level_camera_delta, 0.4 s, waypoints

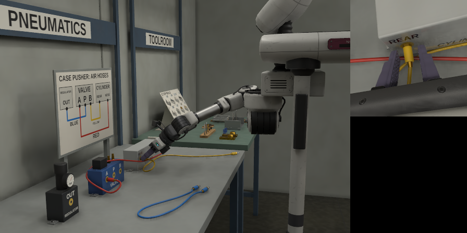R -138 410 1630, -71 67 22, 31 2 95, 30. Base. Camera 468, 0 14 99, 100 1 0

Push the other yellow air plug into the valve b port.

R567431484500504500500
